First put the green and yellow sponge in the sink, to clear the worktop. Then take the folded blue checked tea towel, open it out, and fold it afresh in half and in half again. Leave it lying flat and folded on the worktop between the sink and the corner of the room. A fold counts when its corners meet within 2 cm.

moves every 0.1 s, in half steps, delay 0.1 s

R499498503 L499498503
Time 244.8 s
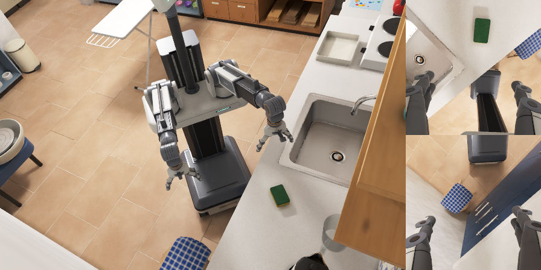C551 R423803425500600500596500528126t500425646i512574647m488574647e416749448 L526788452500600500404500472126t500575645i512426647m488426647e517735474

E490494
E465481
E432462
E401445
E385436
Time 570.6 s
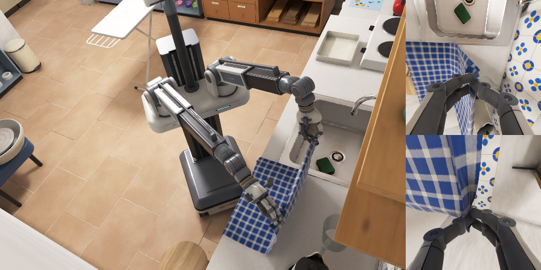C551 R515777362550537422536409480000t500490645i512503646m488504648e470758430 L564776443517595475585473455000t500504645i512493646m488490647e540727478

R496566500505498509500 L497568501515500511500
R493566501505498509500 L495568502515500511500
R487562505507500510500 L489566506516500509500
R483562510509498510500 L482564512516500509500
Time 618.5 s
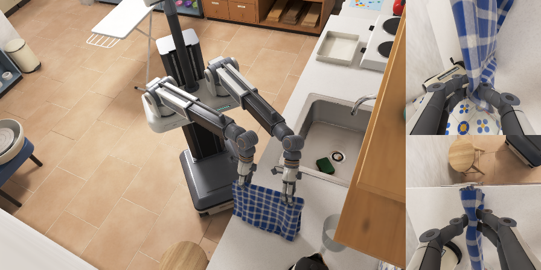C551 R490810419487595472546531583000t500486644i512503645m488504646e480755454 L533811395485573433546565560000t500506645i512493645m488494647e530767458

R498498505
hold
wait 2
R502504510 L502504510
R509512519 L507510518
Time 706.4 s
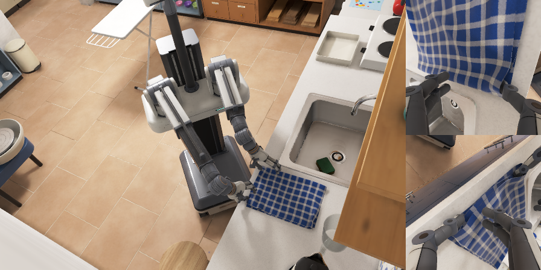C551 R493847426551583521569446548029t500476645i512523647m488523647e450793435 L520843453544587476424550542080t500549645i512452647m488452647e489787493

hold
hold
hold
L499500502
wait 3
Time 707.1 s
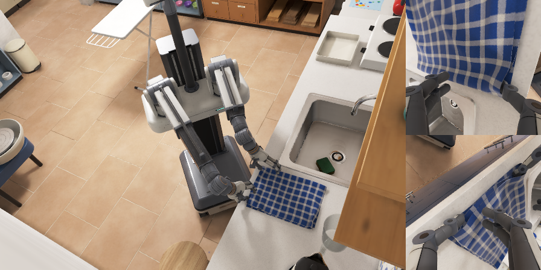C551 R493846426551583521569446548029t500476645i512523647m488523647e450792435 L520843453544587475424550542080t500549645i512452647m488452647e489788493

hold
L500500504
L502500505
L503500508
L503500508
Rt500495501 L503500508
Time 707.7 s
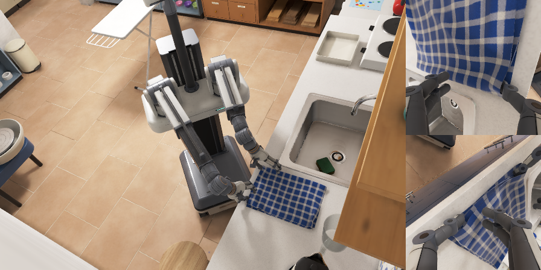C551 R493846426551583521569446548029t500476645i512523647m488523647e450792435 L521844455544587475424550542080t500549645i512452647m488452647e489788494

L504498506
hold
L501498503501500498500
hold
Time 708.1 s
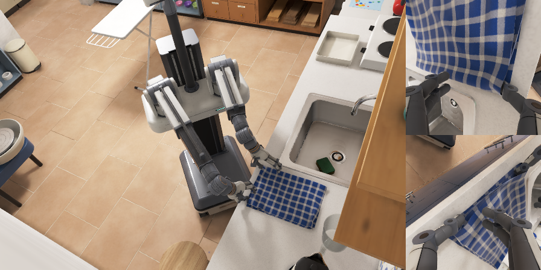C551 R493847426551583521569446548029t500477645i512523647m488523647e450793435 L521844455544587475424550542080t500549645i512452647m488452647e490788495

Rt500494501
hold
L499500502
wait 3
Rt500494502 L501500503
L502500505
L504500506
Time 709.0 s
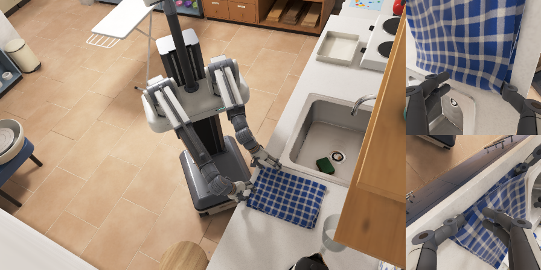C551 R493847426551583521569446548029t500476645i512523647m488523647e450793435 L521844455544587476424550542079t500548645i512452647m488452647e489788495

L503500508t500502500
L503500508
L504500506
hold
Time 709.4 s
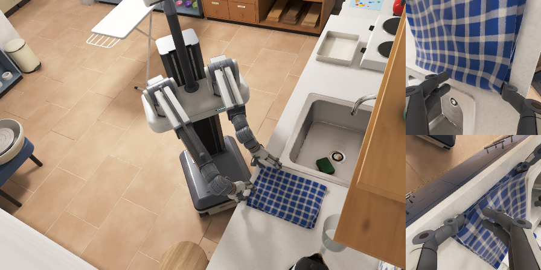C551 R493847426551583521569446548029t500477645i512523647m488523647e450793435 L522844456544587476424550541079t500548645i512452647m488452647e490788496

Lt500503500
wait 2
L502500505
L503498508
L503500508
L503500508t500503501
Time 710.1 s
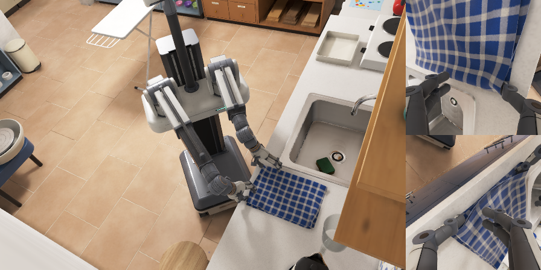C551 R493847426551583521569446548029t500477645i512523647m488523647e450793435 L522844457544587476424550542080t500549645i512452647m488452647e490788497

L503500508
L505498509t500504500
L506500507
L505500504
